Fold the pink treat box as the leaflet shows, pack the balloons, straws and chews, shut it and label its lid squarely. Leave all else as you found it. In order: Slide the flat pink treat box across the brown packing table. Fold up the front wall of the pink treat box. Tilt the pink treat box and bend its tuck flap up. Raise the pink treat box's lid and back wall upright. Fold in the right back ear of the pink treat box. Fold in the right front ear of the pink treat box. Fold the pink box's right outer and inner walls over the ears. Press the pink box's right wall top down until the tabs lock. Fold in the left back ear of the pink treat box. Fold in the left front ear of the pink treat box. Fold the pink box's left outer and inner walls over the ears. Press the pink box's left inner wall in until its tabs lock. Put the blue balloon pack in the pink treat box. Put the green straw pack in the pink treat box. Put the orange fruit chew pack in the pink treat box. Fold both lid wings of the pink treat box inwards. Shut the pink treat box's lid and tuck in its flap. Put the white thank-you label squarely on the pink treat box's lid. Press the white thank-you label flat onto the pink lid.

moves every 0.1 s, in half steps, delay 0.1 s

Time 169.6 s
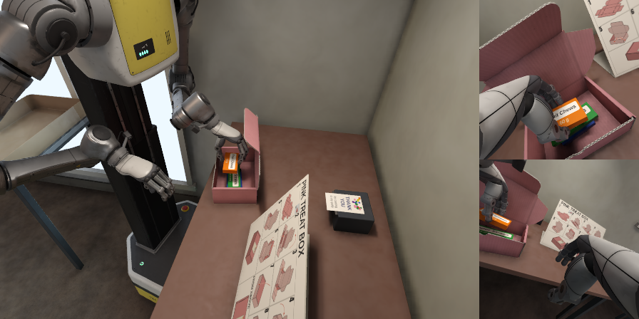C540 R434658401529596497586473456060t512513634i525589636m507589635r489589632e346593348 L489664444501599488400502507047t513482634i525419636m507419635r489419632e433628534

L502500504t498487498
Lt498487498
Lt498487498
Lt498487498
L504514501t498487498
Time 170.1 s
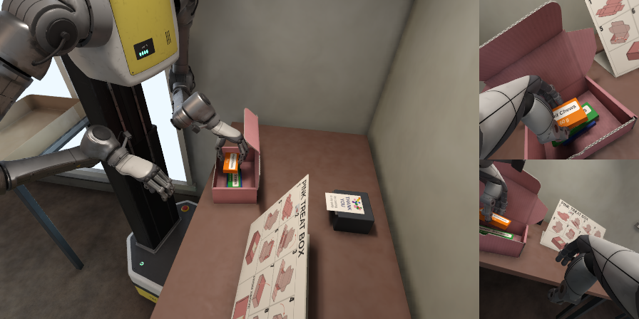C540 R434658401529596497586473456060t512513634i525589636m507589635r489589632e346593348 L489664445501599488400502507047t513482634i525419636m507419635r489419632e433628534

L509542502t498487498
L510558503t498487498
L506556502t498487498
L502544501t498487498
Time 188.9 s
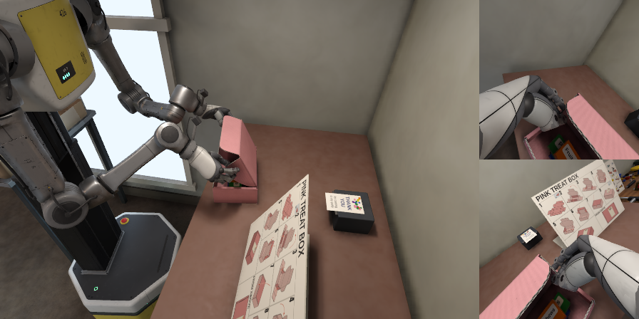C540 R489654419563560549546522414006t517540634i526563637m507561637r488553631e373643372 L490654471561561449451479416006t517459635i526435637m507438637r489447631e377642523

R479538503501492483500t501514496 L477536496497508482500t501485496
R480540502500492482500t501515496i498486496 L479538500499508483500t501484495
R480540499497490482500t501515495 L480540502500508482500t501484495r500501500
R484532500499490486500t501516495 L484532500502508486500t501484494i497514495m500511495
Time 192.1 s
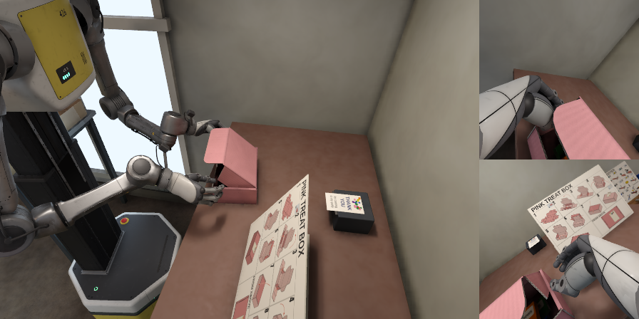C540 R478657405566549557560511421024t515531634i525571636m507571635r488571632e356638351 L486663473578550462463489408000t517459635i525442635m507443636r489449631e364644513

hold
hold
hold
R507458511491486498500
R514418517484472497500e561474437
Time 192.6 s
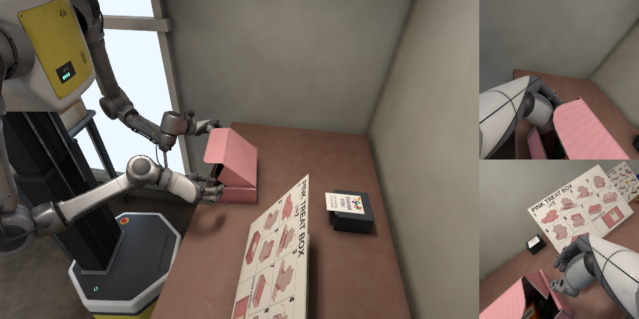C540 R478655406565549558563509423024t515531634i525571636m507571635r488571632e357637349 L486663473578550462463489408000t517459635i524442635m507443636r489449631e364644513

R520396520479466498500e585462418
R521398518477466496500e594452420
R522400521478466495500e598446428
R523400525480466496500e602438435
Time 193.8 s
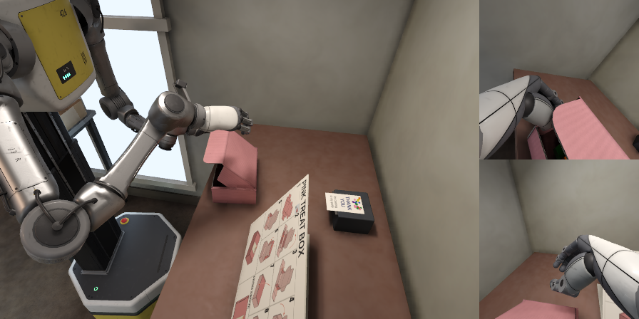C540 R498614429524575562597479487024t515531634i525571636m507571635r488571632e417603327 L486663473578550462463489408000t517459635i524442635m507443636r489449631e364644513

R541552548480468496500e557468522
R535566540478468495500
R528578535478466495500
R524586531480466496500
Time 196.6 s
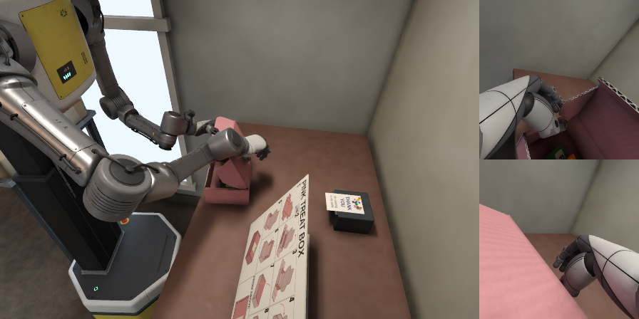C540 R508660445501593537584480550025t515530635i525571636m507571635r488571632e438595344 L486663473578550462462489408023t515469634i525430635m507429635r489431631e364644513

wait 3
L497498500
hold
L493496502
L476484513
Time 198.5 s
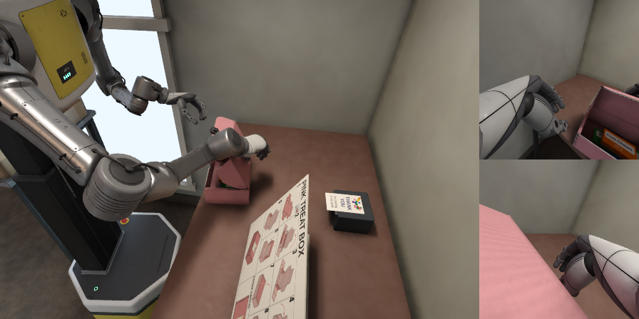C540 R508660445501593537584480550024t515531635i525571636m507571635r488571632e438595344 L454646485551576459428511431024t515470634i525430635m506429635r489429631e349633547

L462490439525528511500e536512488
L462494431525528511500e542518475
L462496424525528511500e547522463
L464498422525528511500e550524453
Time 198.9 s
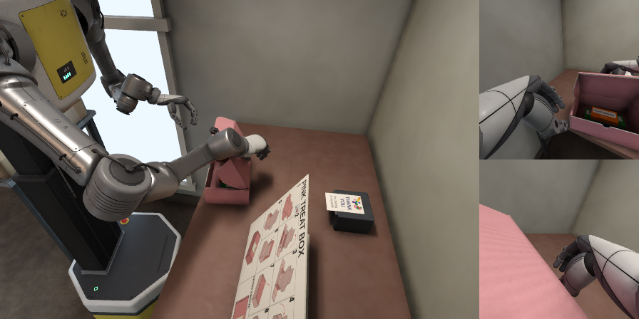C540 R508660445501593537584480550024t515531635i525571636m507571635r488571632e438595344 L446645472537586466415517449024t515470634i525430635m506429635r489429631e357637543

L468498420525528511500e554522446
R496500499 L472502424525530511500
R494502500 L478506427527530512500
R492504501 L486510433525528514500
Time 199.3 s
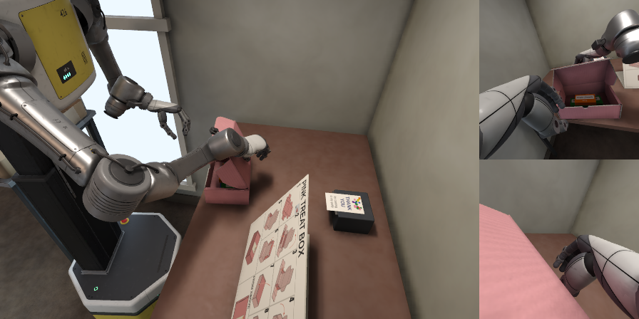C540 R508660445501593537584480550024t515531634i525571636m507571635r488571632e438595344 L440646456525594476406517471024t515470634i525430635m506429635r489429631e367641531

R493502502 L495512441524528512500e564510449
R493502502 L512520452525528511500e569502464
R493502502 L530528465525528511500e572496477
L542536478522526511500e570492489
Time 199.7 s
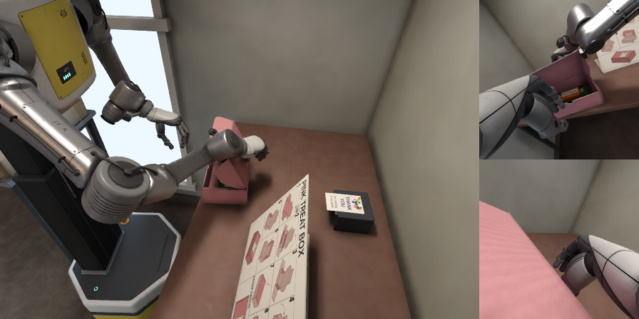C540 R507661445501593537584480550024t515531634i525571636m507571635r488571632e437596344 L442651446513599491401513493024t515470634i525430635m506429635r489429631e380642523

L549538489519522508500e565488500
L537526497513516506500
L521512500
L506504500502504501500
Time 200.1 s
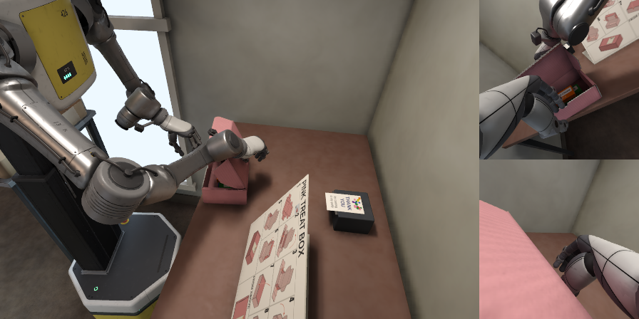C540 R507661445501593537584480550024t515531634i525571636m507571635r488571632e437597343 L449657445507600500400507506024t515470634i525430635m506429635r489429631e390640523

hold
hold
hold
L502516501497500485500
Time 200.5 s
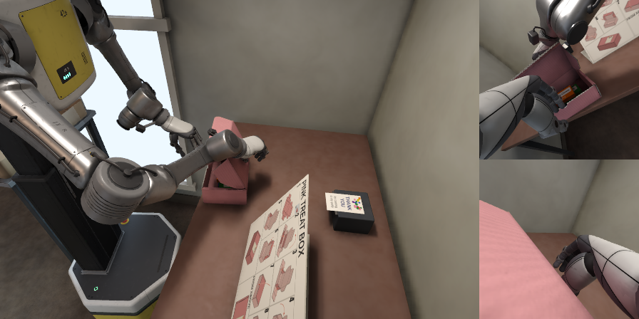C540 R507661445501593537584480550024t515531634i525571636m507571635r488571632e437597343 L450657445507600500400507507024t515470634i525430635m506429635r489429631e390640523

L502536501496502471500
L500546500495504462500
L500546500495504462500
L502546501495504462500e482494534
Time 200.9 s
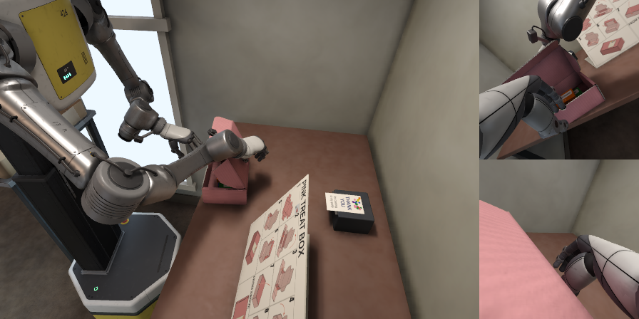C540 R507661445501593537584479550024t515531634i525571636m507571635r488571632e437597343 L451665445530595498405530508024t515470634i525430635m506429635r489429631e384640530

L503548500494504464500e488494529
L503548500494504464500e493494520
L503548500494504464500e498496512
L506546500494504464500
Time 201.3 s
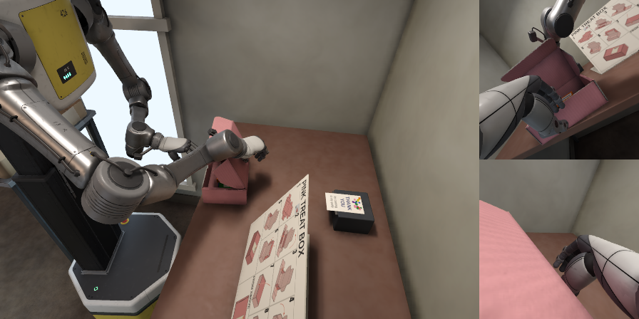C540 R507661445501593537584480550024t515531634i525571636m507571635r488571632e437597343 L453674444554584494416554509024t515470634i525430635m506429635r489429631e382639534

L510542498494506466500
L517526499497504479500
L521510500
R497496500 L517500499
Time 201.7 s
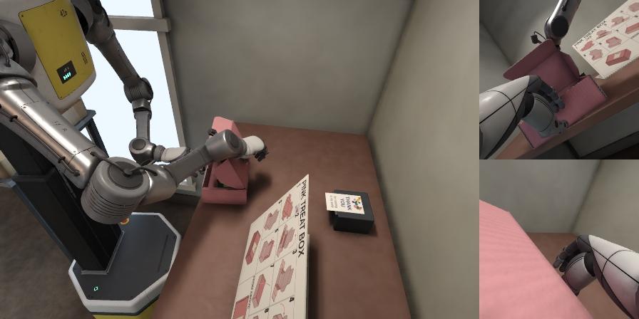C540 R507661445501593537584480550024t515531634i525571636m507571635r488571632e437597343 L457680444567574491427567510024t515470634i525430635m506429635r489429631e385638533

R494494500 L511498499
R492492501t500499500 L508498499
R492492501 L508498499
R492494501500498500500t499497500 L508498499500500500500m501498501
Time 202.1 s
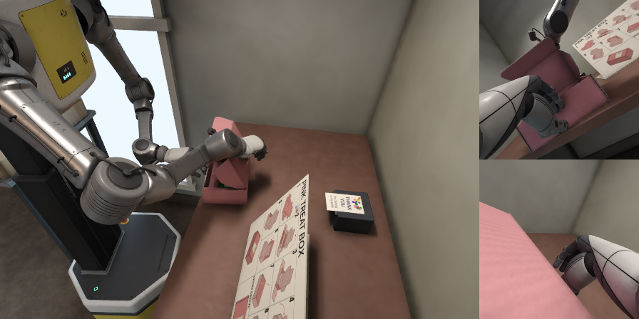C540 R506660445501593537584479551021t516533634i525571636m507571635r488571632e437596343 L459680444566574491426567510023t515470634i525430635m506432635r489429631e386638533

R489496501 L507500501m501497501
R487496502t499495501 L507500501m501496501r500499501
R487498502t499493501
R487500502t498491502 L507500501m500494502r499497501
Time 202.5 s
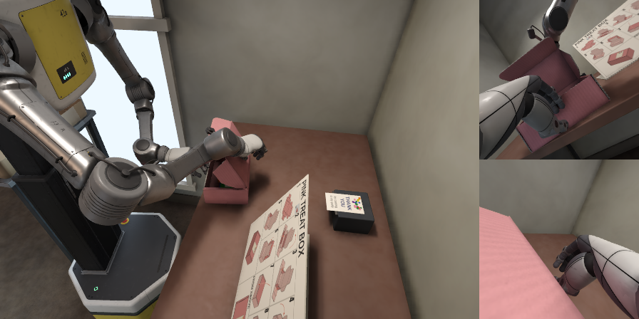C540 R505659444501593537583479551018t516536633i525571636m507571635r488571632e436596342 L460680444567574491427568510022t515470634i525430635m507432634r489431631e386638532

Rt498489502
R492502504t498488502 Lm500493502r499496501
Rt498486502 Lm500492502
R495502503t497485502 Lr500495501
R510496498t497484502 Lm500491503
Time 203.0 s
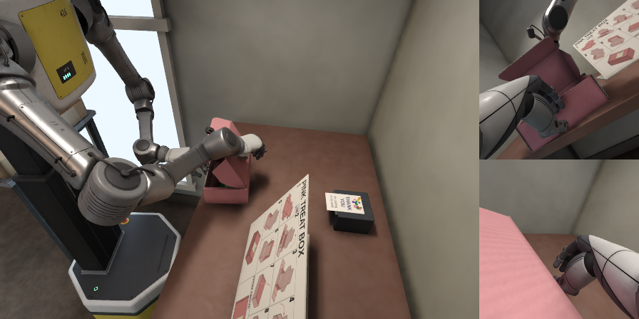C540 R505659444501593536583479551018t516536633i525571636m507571635r488571632e436595342 L460680444567574491427568510022t515470634i525430635m506432634r489431631e386638532

R525492492t497483503 L502500501m501491503r500495501
R537486487500502500500t497485502 L488496505m501491503
R538476480501506498500t498489501i500502500m500502501r500503500 L468488513499500502500t500502500i500497500m500491502r500499500
R525448464504516501500t500500499i500505500m500505500r500505500e498476475 L465472526490494505500t499505500i500495500m500497499r500498499
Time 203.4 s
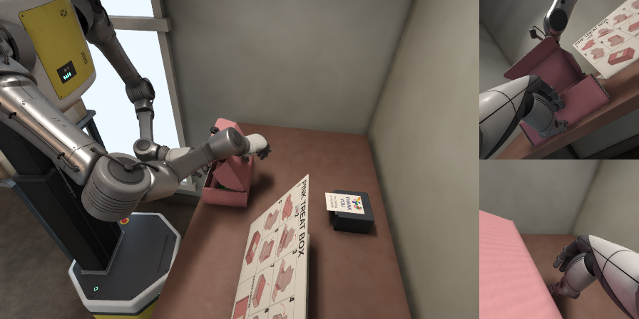C540 R511657443501593537584479551035t513520636i525571636m507571635r488571632e439591342 L459680444566574491427567510027t515470634i525430635m507423637r489426632e384638534

R507422448510528503500t501506499e477482449 L475458539482488509500m500501498
R495406438513536503500t501507499 L488448545477486512500m500503498e478490539
R490404434515538504500t501505499 L496448549476484513500t500501500e480488539
R489404436515538504500 L502446547476484513500
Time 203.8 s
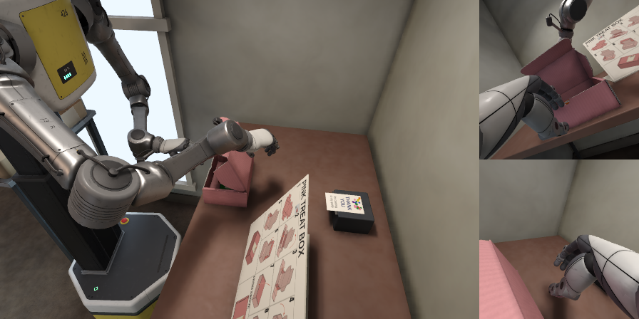C540 R513641432507590543592478531035t514524635i525576636m507576635r488576632e433589331 L454671452562577486422562495034t514474634i525425635m507423635r489424631e378636542

R489404438515538504500 L507448545476484513500
R488404440512538505500 L511446546476482513500m500501500
R487406442512538505500 L512448544476482513500
R481410445515540504500e477476465 L519448542476482513500e497492519
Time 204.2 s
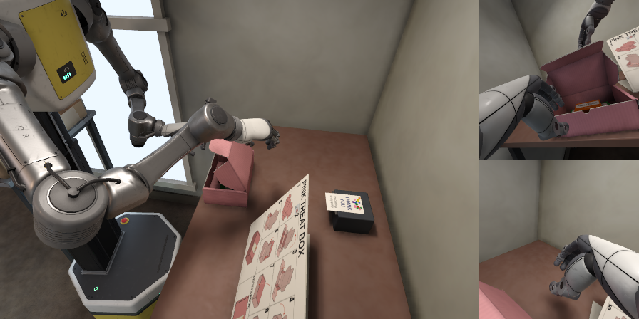C540 R512622419516586548598480503034t515526634i525576636m507576635r488576632e426586321 L456661461556580479417551475033t514474634i525425635m507424635r489424631e373634547

R476418448515540504500 L523448541476484513500
R465434460513538506500 L529448540476484513500
R454454474513538506500 L532452540477482512500
R436494493513538506500 L536456538475482511500e515496504
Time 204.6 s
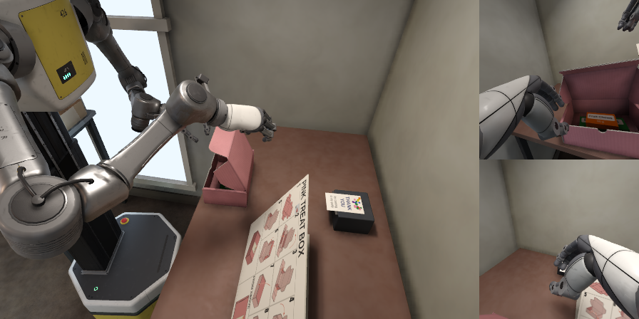C540 R507606409527582551595485474034t515526634i525576636m507576635r488576632e421584316 L461650469550581470417536458033t514474634i525425635m507425635r489424631e374633550

R422532505513538506500 L540460536474482512500e522494505
R423564508513538506500 L546464536474484512500e526496504
R429582503513538506500 L548470536476484513500e527498499
R439596495513538506500 L554480532476482513500e531498495
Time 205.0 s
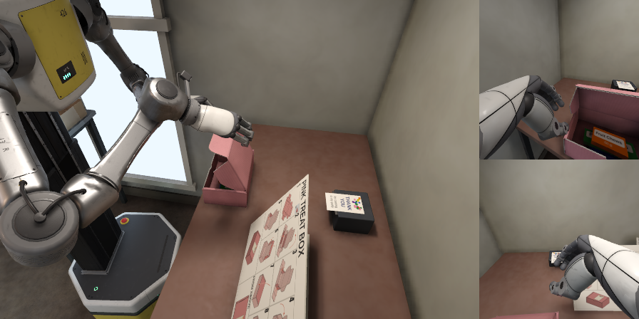C540 R493613409538578550585492448034t515526634i525576636m507576635r488576632e413600320 L470643476547579461420519443033t514474634i525425635m507425635r489424631e378632551

R445600490513538506500e441584536 L558484531477482512500
R447604489513540506500e435580537 L561488530477482512500
R449598489512536505500e436570538 L556490529477484512500
R468562494507524504500e458542525 L534492518485490508500
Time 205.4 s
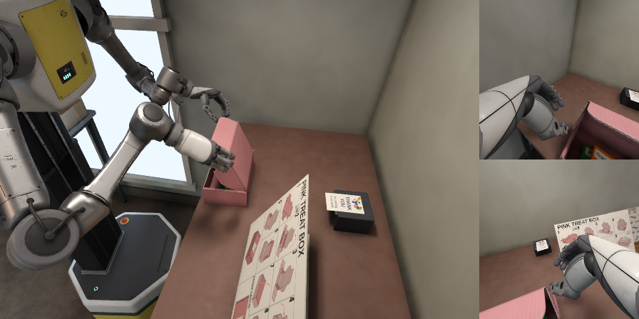C540 R483634406548575545568501426034t515526634i525576636m507576635r488576632e399616327 L482640482545576452427501432033t514474634i525425635m507425635r489424631e385631550

R486524498
R497502500 L499498502
hold
hold
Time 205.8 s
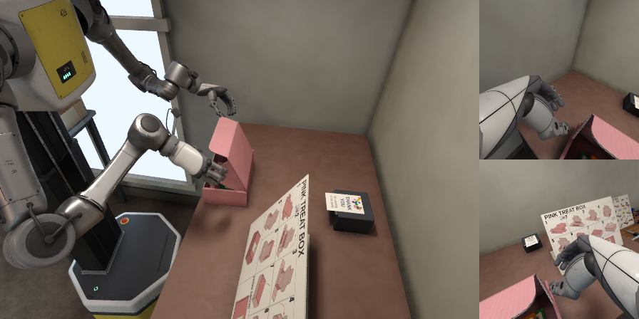C540 R480639405550575543562504422034t515526634i525576636m507576635r488576632e397618329 L485639484545574450429496430033t514474634i525425635m507425635r489424631e386631550

hold
Re487518512
Re459548539
Re437568562
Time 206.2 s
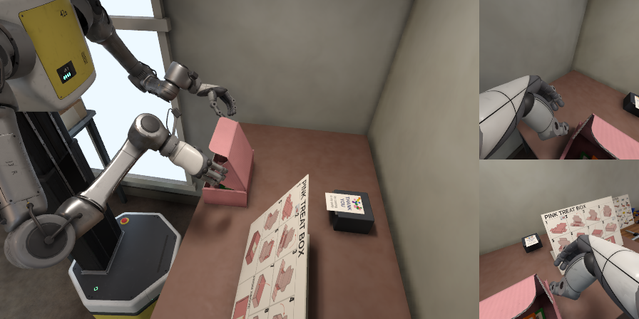C540 R480639405550575544562504422034t515526634i525576636m507576635r488576632e394622332 L485639484545575451429496430033t514474634i525425635m507425635r489424631e386631550

Re428570578
Re429566590
Re434562599
Re438554607
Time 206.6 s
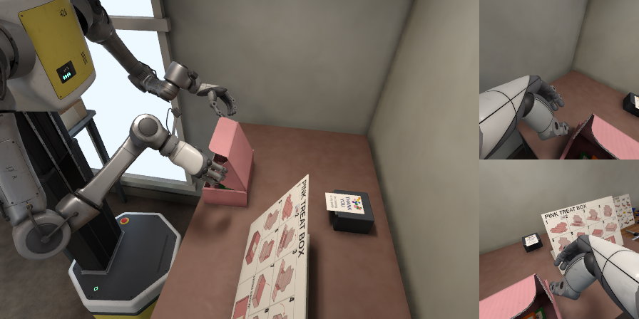C540 R480639405550575544563504422034t515526634i525576636m507576635r488576632e379636349 L485639484545575451429496430033t514474634i525425635m507425635r489424631e386631550

Re441546616
Re446536622
Re452528627
Re462516625
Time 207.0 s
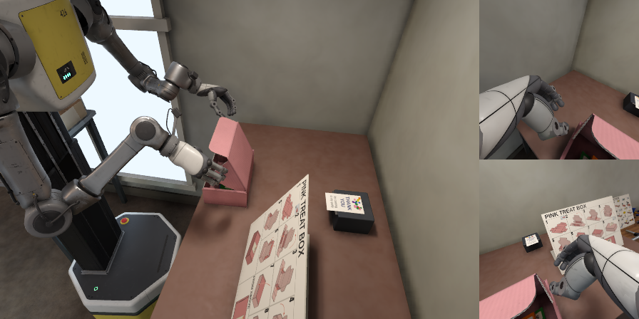C540 R480639405550575544563504422034t515526634i525576636m507576635r488576632e368644373 L485639484545575451429496430033t514474634i525425635m507425635r489424631e386631550

Re477508586
hold
hold
hold
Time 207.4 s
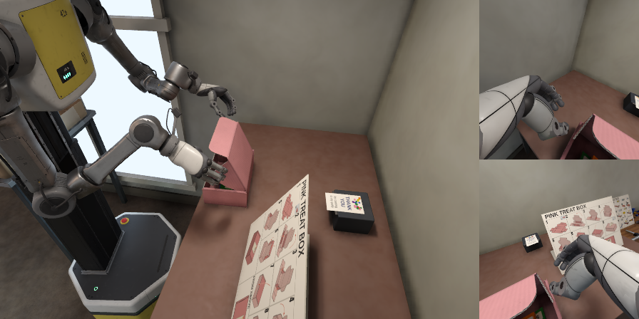C540 R480639406550575543562504422034t515526634i525576636m507576635r488576632e365645384 L485639484545575450429496430033t514474634i525425635m507425635r489424631e386631550

hold
R488508508507512498500e486500507 L500512482492496501500
R479520516515522497500e473500514 L503528466482494503500
R479530522518526497500e470500514 L504534459480496502500
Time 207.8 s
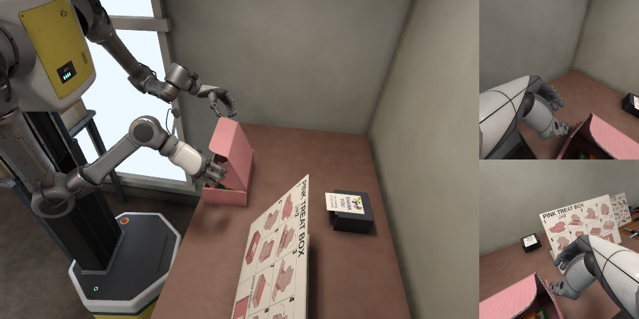C540 R478641407554572543556507418034t515526634i525576636m507576635r488576632e362645385 L486642481545572447430491429033t514474634i525425635m507425635r489424631e385633547

R486534522518526497500t500501500i500497499m500499500r500498500e482500509 L507532464484498500500t500499500i500501500m500501500r500501500
R500534521513518498500t501504500i500495499m500496500r500495500e502500491 L510528469t501496500i500504500m500504500r500504500
R514532520i500496500e521500476 L515526473497498500500m500504500
R523528517503502500500t500501500i500500501m500499500e534498463 L516524475t500498500i499500500m499500500r500503500
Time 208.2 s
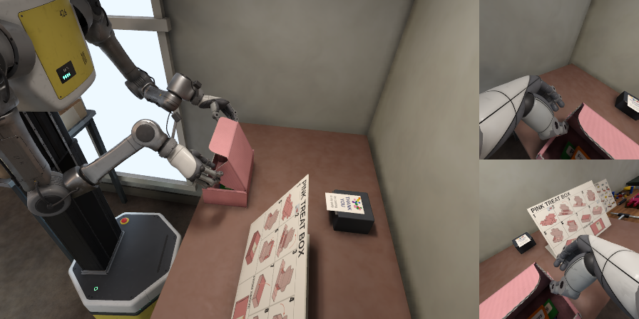C540 R479648412561568542545514412027t515529634i525572635m507573635r488572632e361645384 L488648474546568443431486429027t515471634i525428635m507428635r489427631e385636541

R521526515t500503499i500499500m500499500e535498464 L515522476t500494499i500502500m500501500
R512514508500500500500t500499500i500499500e525498477 L507514485t500499500i500501500
Rt499500500i500498500m499500500 Lt500497500i500502500
Rt500505499i499496499m500499500 Lt500502500
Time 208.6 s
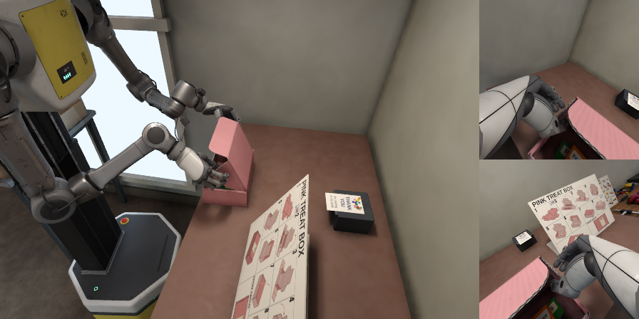C540 R482652414561568542545514412026t515530634i525571635m506572635r488571632e365644379 L491652471546568443432486428023t515468634i525429635m507429635r489428631e386636538

Rt500499500i500499500r500498500 Lt500499500i500501500r500503500
R498500499t500502501i500497500m500496500r500495500 Lt500494499i500504500m500502500r500506500
Rt500501501i500497500m500496500r500494500 Lt500499500i500502500r500502500
Rt500503500i500496500m500496500r500494500 Lt500498500i500504500m500504500r500503500
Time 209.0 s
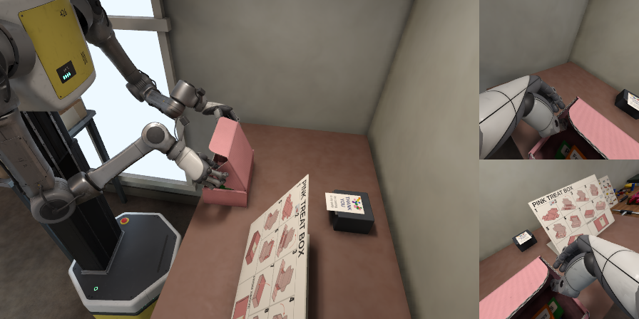C540 R482652414561568542545514412020t515532634i525567635m506569635r488567632e365644379 L490652471546568443432486428018t516465633i524432635m507430635r489433631e386636538

Rt501504500i500496500m500496500r500494500 Lt500499501i500504500m500504500r500504500
Rt501504500i500496500m500496500r500494500 Li500504500m500504500
Ri500496500m500496500r500494500 Lt500497500i500505500m500504500r500504500
Rt501504500i500496500m500496500r500494500 Lt501496500i500504500m500504500r500504500
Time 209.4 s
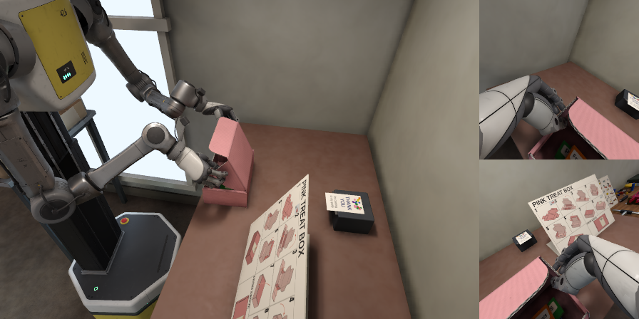C540 R482652414561568542545514412011t516536634i525563635m506564635r488559632e365644379 L490652471546568443432486428012t516464634i525437635m507435635r489437631e386636538

Rt501504500m500496500 Lt501496500i500505500m500504500r500504500
Rt501504500i500501500m500495500 Lt501496500i500499500m500505500r500504500
Rt500499500m500495500 Lt501496500m500505500r500504500
Rm500495500 Lt500501500m500505500r500504500
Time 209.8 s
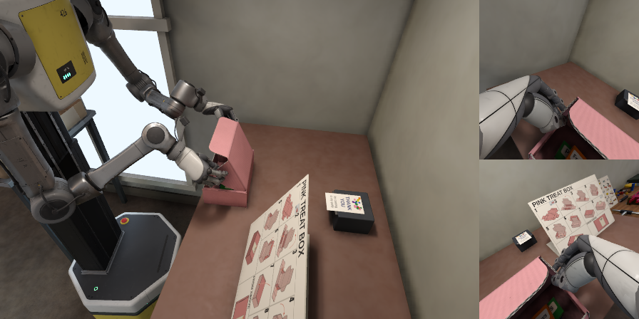C540 R482652414561568542545514412006t517539634i525563636m507559636r488555632e365644379 L490652471546568443432486428005t517460634i525437636m507440635r489442631e386636538

Rt500504499i500496499m500500499 Lt500499500i500503500m500501500
Rt501511497i499493498m500499498 Lt501493498i499506499m499502499
Rt502516495i499491497m500497498 Lt501487496i499508497m499503498
Rt501513496m500496498 Lt501485495i499508497m500504498
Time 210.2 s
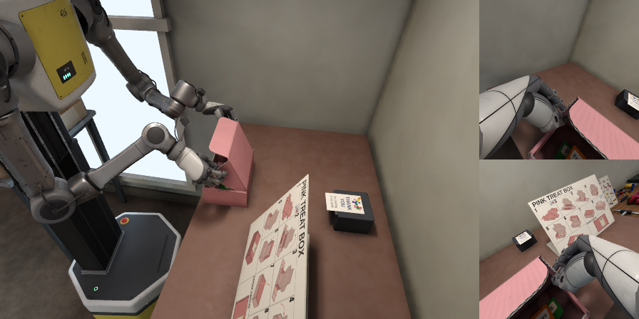C540 R482652414561568542545514412003t517541634i525561635m507559635r488555632e365644379 L490652471546568443432486428003t517459634i525439636m506441635r489444631e386636538

Rt501512496m499495498 Lt501487496i499508497
Rt501511496i498492497 Lt501487496i499509497m500505498r500501500
Rt501511496 Lt501487496
Rt500511496 Lt501487496
Rt500512496 Lt501487496
R500498500t500512496 L498498499497500500500t500488496
R502496504506502502500t500512496e514500499 L498496496493496505500t500488496
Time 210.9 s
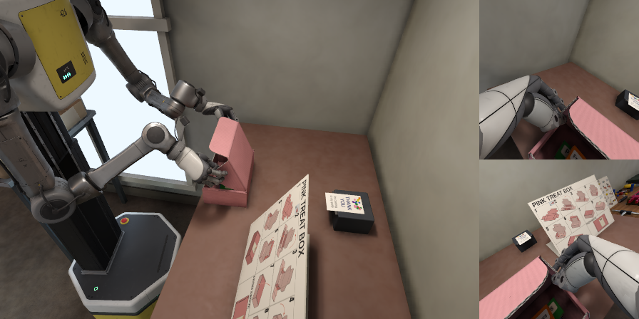C540 R482652414561568541545514412003t517541634i525561635m506559635r488555632e365644379 L490652471546568443432486428002t517458634i525439636m507440636r489445631e386637537

R506494508512504505500t500512496e523500498 L498494490489492509500t500488496
R507494511513506506500t500511496e527498499 L499494486487490510500t500488496m500506497r500502499
R505494512513506506500t500511496e524498499 L497494485488490508500t500488496
R504494514513506503500t500511496e521498500 L497494485490492505500t500488496m500506498
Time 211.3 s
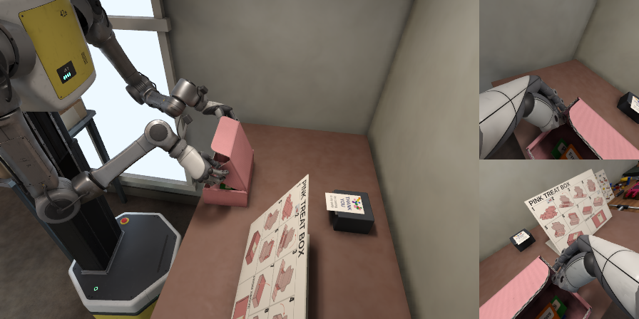C540 R483651415561567543539522411004t517541634i525562635m506560635r488555632e370644379 L491651470547567442439477424003t517458634i525438636m507439636r489445631e387638533

R503496515512504502500t500512496i499491497e518498500 L497494485492496504500t500488496r500501500
R503496515507502501500t500512496m501495498e515500504 L499496483493498502500t500488496i498510496
R501496517506502500500t499512496e511500509 L499496483t500487495
Rt499512497e506500508 Lt500487495r500501499
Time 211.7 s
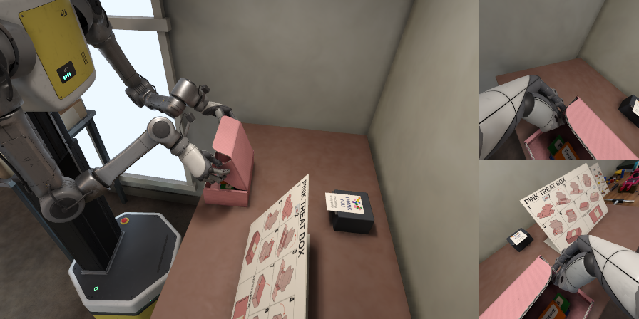C540 R484650416562566543535526410005t517541634i525563636m507561636r488555632e372644380 L491650469548566443443474422005t517459634i525436636m507438636r489446631e387639530

R500500513t499511497 L496498489t500487495
R492506512501496493500t499511496m499492496 L489506491497504495500t500488496
R485514511499494489500t499511496m499492497 L482514490496504489500t500488496
R480518512500494487500t499511496 L478518492494506485500t500488496
